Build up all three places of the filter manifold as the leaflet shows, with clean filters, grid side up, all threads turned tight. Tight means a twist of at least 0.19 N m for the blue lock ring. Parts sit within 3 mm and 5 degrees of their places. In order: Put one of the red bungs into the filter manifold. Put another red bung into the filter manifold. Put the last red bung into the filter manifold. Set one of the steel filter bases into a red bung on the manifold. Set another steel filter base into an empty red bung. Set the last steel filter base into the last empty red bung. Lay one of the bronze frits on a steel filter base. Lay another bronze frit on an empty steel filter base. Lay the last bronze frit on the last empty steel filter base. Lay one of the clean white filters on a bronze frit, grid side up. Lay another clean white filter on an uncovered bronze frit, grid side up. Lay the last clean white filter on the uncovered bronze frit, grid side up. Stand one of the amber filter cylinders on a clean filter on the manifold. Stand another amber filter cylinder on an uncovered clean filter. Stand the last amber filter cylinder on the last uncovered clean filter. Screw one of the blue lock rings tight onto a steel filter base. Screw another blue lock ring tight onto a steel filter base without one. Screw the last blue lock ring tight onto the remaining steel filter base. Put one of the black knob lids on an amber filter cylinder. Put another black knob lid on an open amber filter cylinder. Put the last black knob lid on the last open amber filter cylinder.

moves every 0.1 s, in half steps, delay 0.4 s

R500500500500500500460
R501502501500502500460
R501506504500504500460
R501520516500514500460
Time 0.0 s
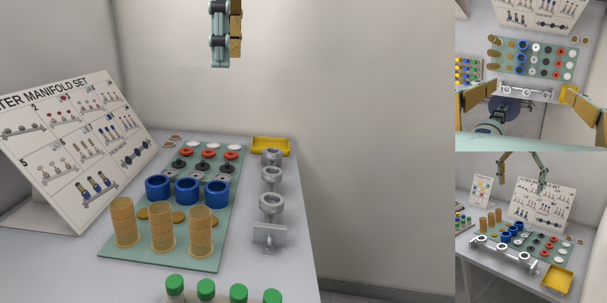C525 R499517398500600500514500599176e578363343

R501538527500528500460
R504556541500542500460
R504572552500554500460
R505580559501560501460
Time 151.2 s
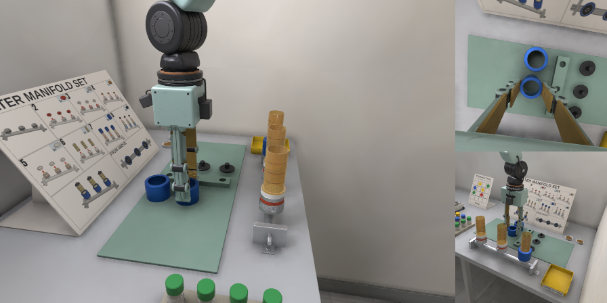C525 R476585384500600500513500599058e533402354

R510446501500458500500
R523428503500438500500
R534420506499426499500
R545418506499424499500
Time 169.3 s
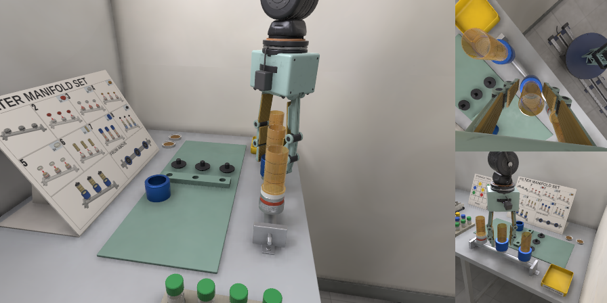C525 R528571391500600500567500426070e565378361

R500500500500420500500
R500500500500420500500
R500500500500420500500
R500500500500420500500
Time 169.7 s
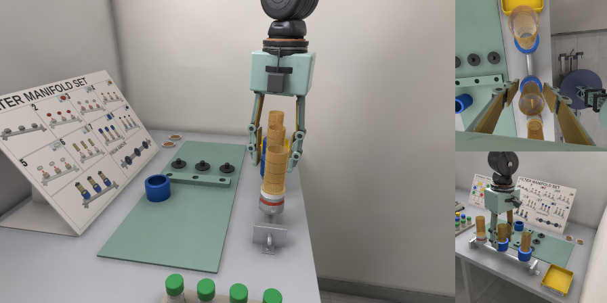C525 R528571391500600500597500477070e565378361

R500500500500420500500
R500500500500420500500
R500500500500420500500
R500500500500420500500
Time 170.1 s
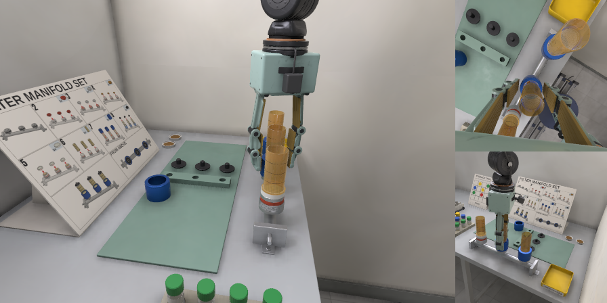C525 R528571391500600500593500537070e565378361

R500500500500420500500
R500500500500420500500
R500500500500420500500
R500500500500420500500
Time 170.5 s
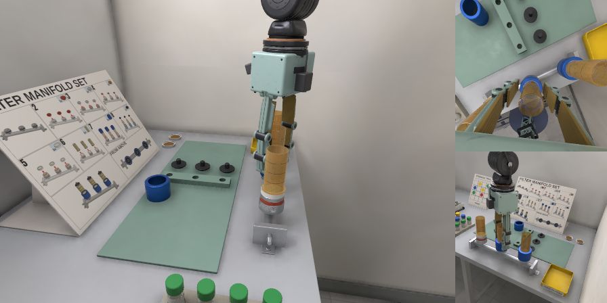C525 R528571391500600500555500583070e565378361

R500500500500426500500
R500500500500440500500
R500500500500460500500
R500500500500482500500
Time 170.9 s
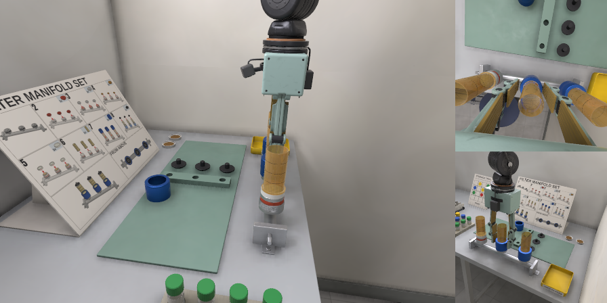C525 R528571391500600500498500600070e565378361

hold
hold
hold
hold
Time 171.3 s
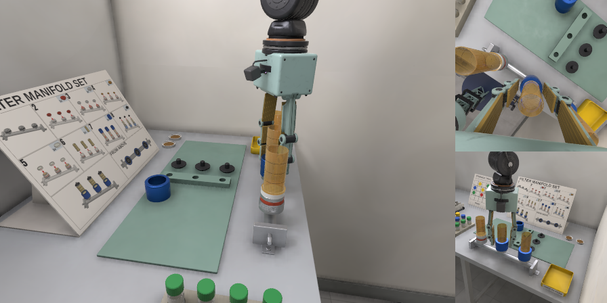C525 R528571391500600500466500594070e565378361

R500502500
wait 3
R500500500500500500477
hold
hold
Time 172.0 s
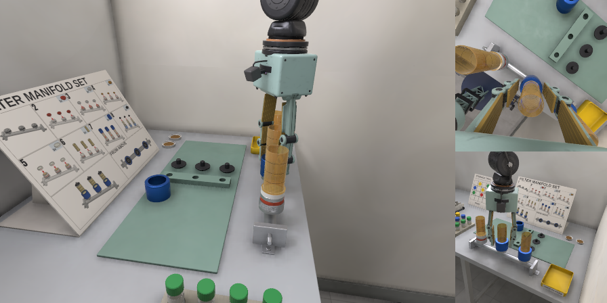C525 R528571391500600500467500594070e565378362

hold
hold
hold
R500500500500508500500
R500500500500530500500
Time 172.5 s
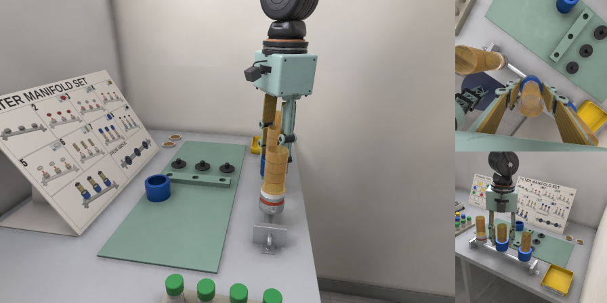C525 R528571391500600500467500594058e565378362

R500500500500552500500
R500500500500570500500
R500500500500578500500
R500500500500580500500
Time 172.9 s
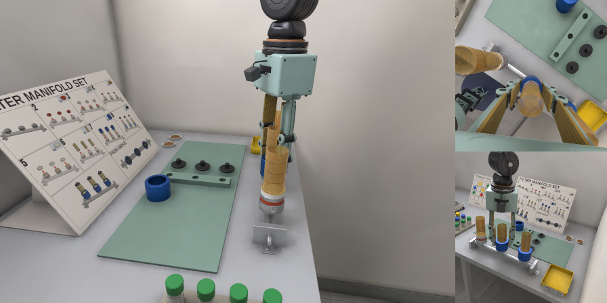C525 R528571391500600500472500596058e565378362

R500500500500582500500
R500500500500582500500
R500500500500582500500
R500500500500580500500
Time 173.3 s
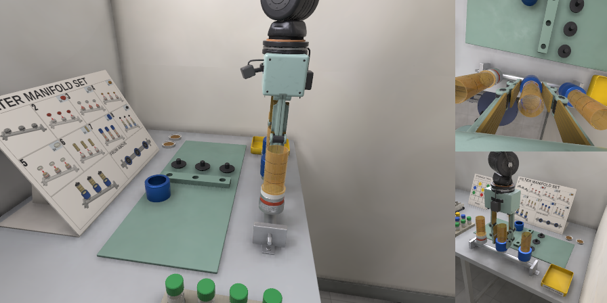C525 R528571391500600500524500597058e565378362

R500500500500580500500
R500498500500582500500
R500498500500582500500
R500498500500582500500
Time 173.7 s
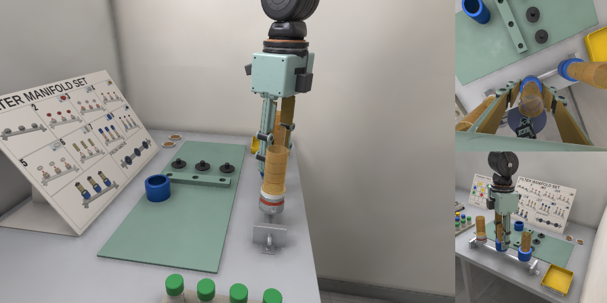C525 R528571391500600500576500565058e565378362

R500498500500582500500
R500498500500580500500
R500498500500580500500
R500498500500582500500
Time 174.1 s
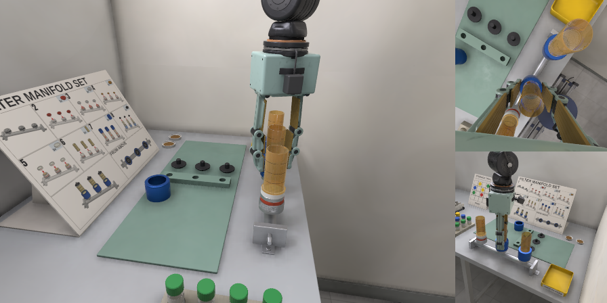C525 R528571391500600500600500510058e565378361

R500498500500582500500
R500498500500582500500
R500498500500574500500
R500498500500554500500
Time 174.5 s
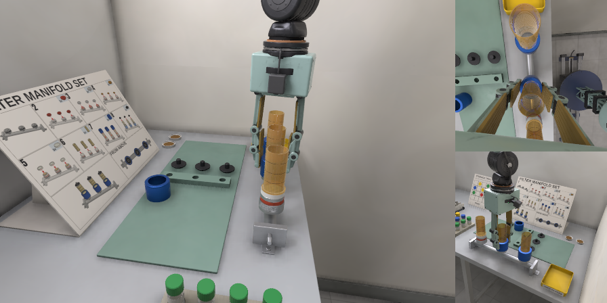C525 R528571391500600500587500451058e565378361

R500498500500538500500
R500498500500534500500
R500498500500534500500
R500498500500534500500
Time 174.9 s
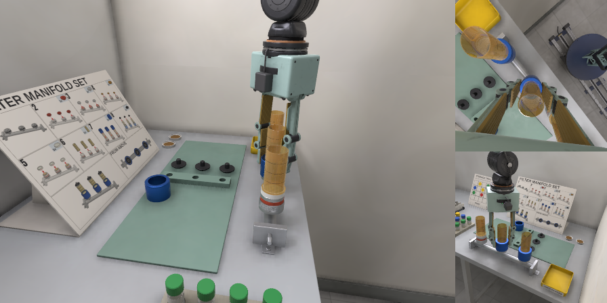C525 R528571391500600500547500412058e565378361

R500498500500534500500
R500496500500534500500
R500498500500530500500
R500498500
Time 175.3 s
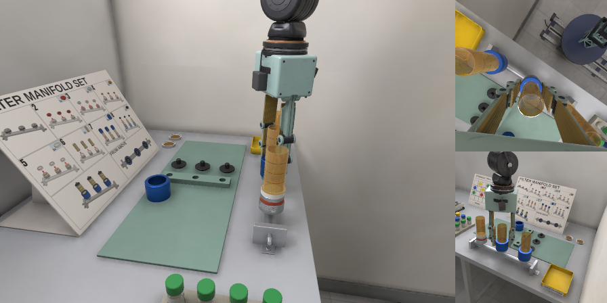C525 R528571391500600500524500403058e565379361

R500498500500506500500
hold
hold
hold
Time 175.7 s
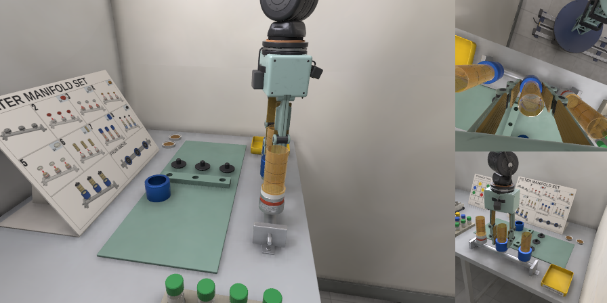C525 R528571391500600500503500400058e565378361

hold
hold
R500496500
hold
hold
R500496500500504500514
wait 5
R500498500500498500500
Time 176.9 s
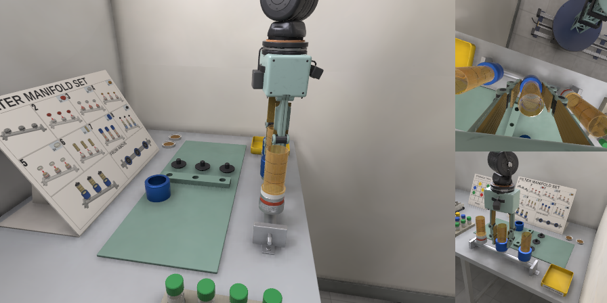C525 R528571391500600500502500400069e565378361

R500494500500494500500
R500480500500484500500
R500456500500466500500
R501432499500448500500
R500414500500432500500
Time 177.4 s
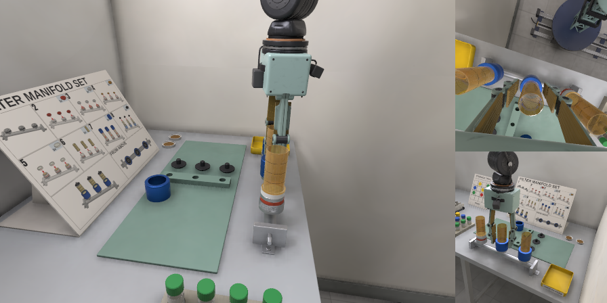C525 R528570391500600500503500400071e565378361

R497406500499424499500
R487404499499424499500
R467420498499424499500
R436450498499422499500
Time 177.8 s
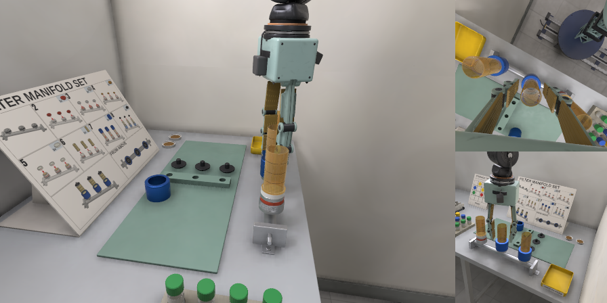C525 R528559391500600501532501405071e574370354

R411482495499422499500
R398508494499420499500
R398522494500418500500
R400534495499420501500
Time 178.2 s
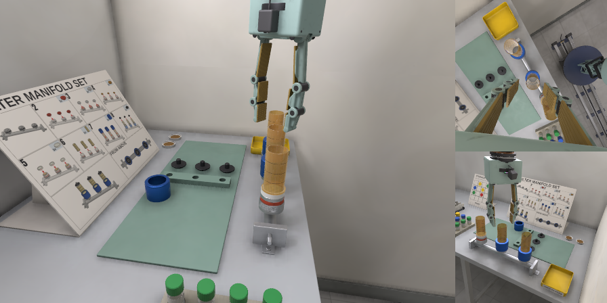C525 R523541391499600501579501438071e580363346

R401538494500420503500
R405544495500420503500
R407548494500418503500
R408552495500418506500
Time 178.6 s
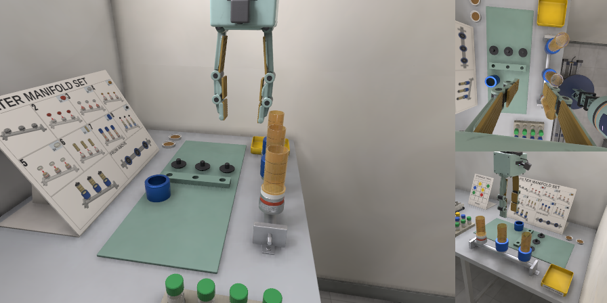C525 R502542390501600500600499494071e566371347

R410556494500420506500
R414560495500420506500
R417566495499422504500
R426566497501426504500
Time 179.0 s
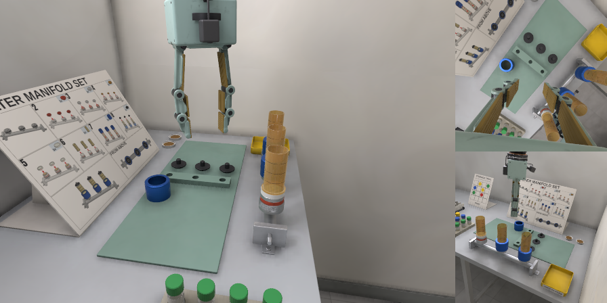C525 R482551388502600500585498552071e550383349

R442562498501436504500
R465550496500456506500
R483536500500474506500
R494520500
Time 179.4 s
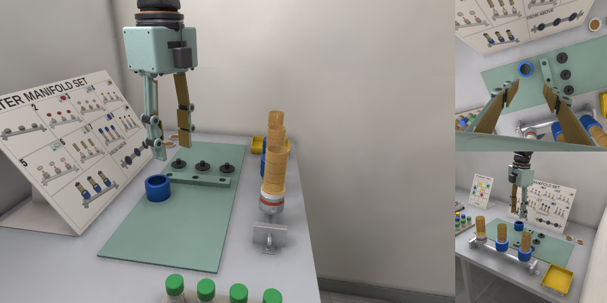C525 R464564387502600499542500591071e536397350

R497510500
R500504500
hold
hold
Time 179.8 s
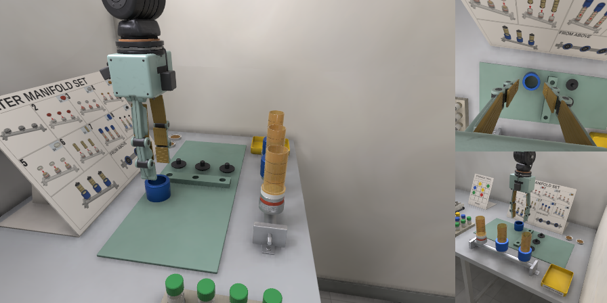C525 R458573386501600500513500599071e530403351

hold
hold
hold
R500502500
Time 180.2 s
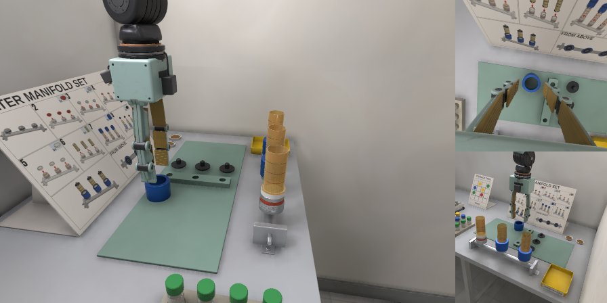C525 R457574386500600500513500599071e530403351

hold
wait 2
R500508500
R499518501
R499530501
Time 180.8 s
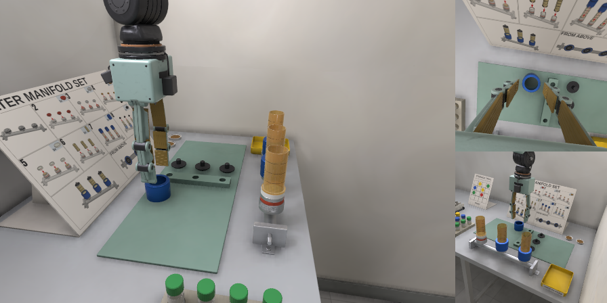C525 R457574386500600500514500599071e530403352

R500534500
R500536500
R500536500
R500526500
R500512500
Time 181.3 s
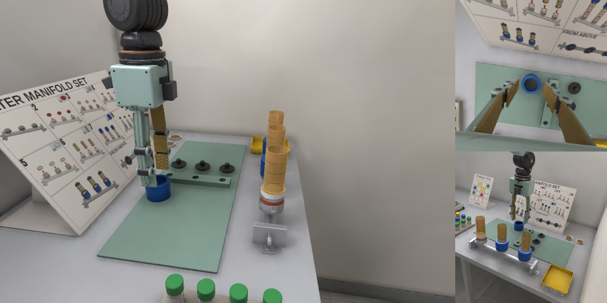C525 R457578386500600500514500599071e528407353

R500504500
hold
hold
hold
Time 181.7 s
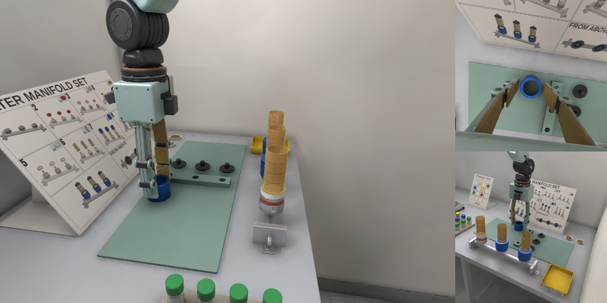C525 R457585386500600500514500599071e526410354

R500500500500500500479
hold
hold
hold
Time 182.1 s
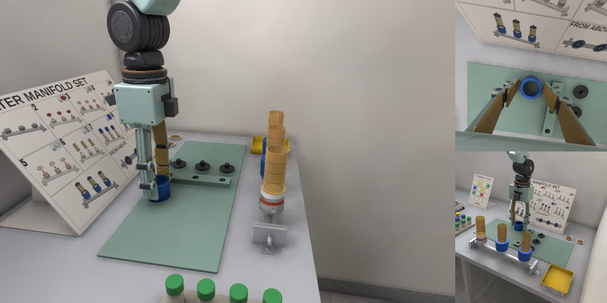C525 R457585386500600500514500599071e526410354

hold
hold
R500496500
R500492500
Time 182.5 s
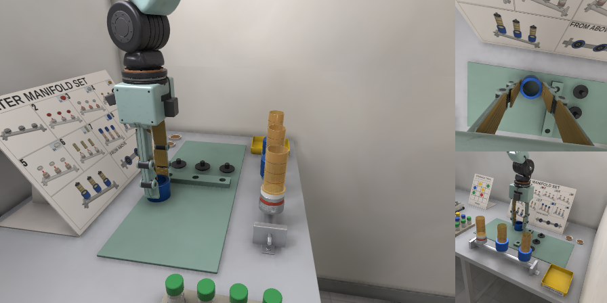C525 R457585386500600500514500599058e526410354

R504478499500488500500
R513458496500470500500
R527440490500450500500
R544430482500434500500
R557428478500426497500
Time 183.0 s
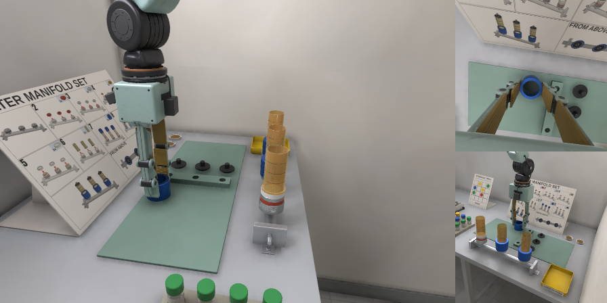C525 R458583386500600500510500599058e527409353

R564428476500424497500
R565434475499422496500
R568438472497422494500
R569440471499424496500
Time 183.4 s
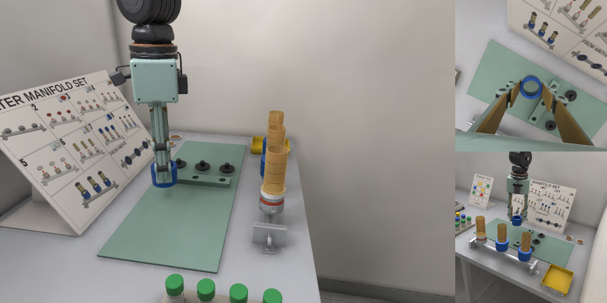C525 R466569383498600501465499594058e537395349

R572442471499424496500
R575442471499422496500
R575446471499422496500
R577448469499422496500
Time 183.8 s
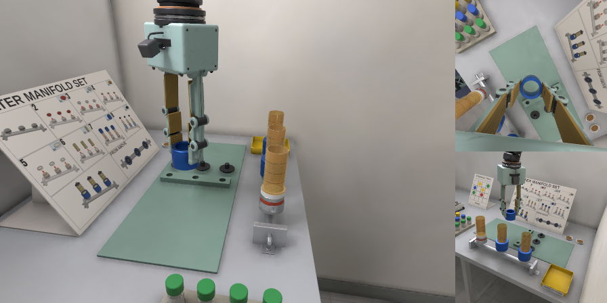C525 R481556378498600501419498559058e550381343

R577450469500424494500
R579454469500422494500
R581460468499422496500
R581470468497426494500
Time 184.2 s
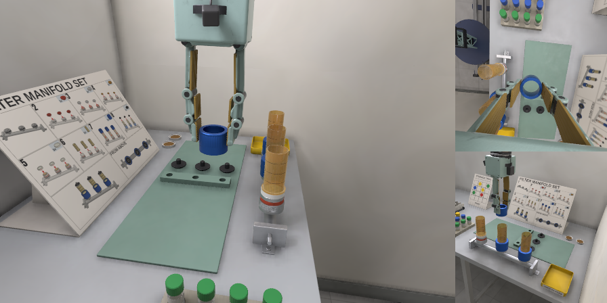C525 R497544372498600501400498504058e566368337

R577484469497432494500
R558502476499446496500
R535518487499464496500
R514520494499482496500
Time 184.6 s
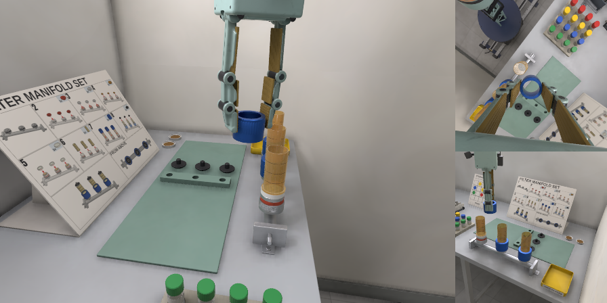C525 R514535365498600501414499449058e581358330

R504516499
R501506499500498500500
hold
hold
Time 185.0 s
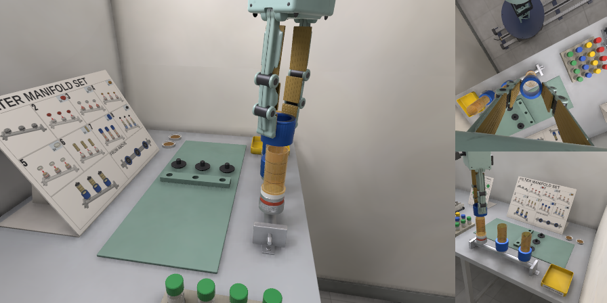C525 R523537362500600500433500426058e584357329

hold
R500506500
R500516500
R500534500
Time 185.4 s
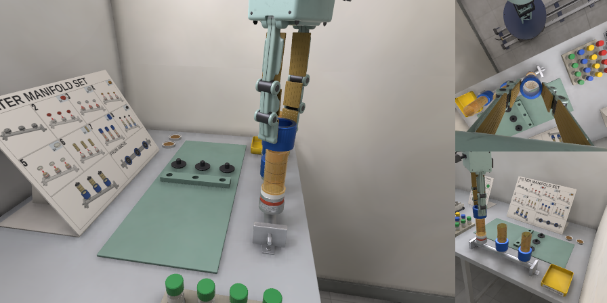C525 R523538362500600500433500426058e583357330

R500546500
R500548500
R501542499
R500538500
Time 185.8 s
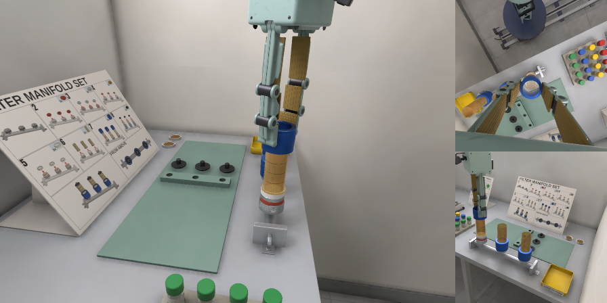C525 R523542362500600500433500426058e580359331

R500536500
R500538500
R500540500
R500540500
